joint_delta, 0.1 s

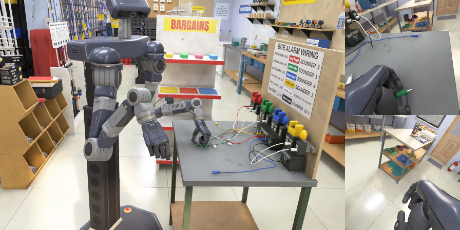R joints 67 28 -47 126 14 -104 43, 423 -344 183, 19 18 -97, 70 -71 0, 8, tips 17 30 106, 18 63 108, 7 44 74, -10 40 66, -21 39 60. L joints 66 -6 -40 105 38 -90 -38, 376 173 1, -16 -36 -92, -92 39 0, 8, tips 18 -31 106, 18 -63 108, 6 -43 74, -10 -40 66, -21 -39 60. Torso joints 627. Base. Camera 792 -1163 661, -37 87 -33, 91 41 5

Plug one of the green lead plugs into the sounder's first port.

R499501500500499500501501t500500500i500500500m500500500r500500500l501500499 L506531503467535494504501t500500500i500500500m500499500r500500500l500500500 B500500500
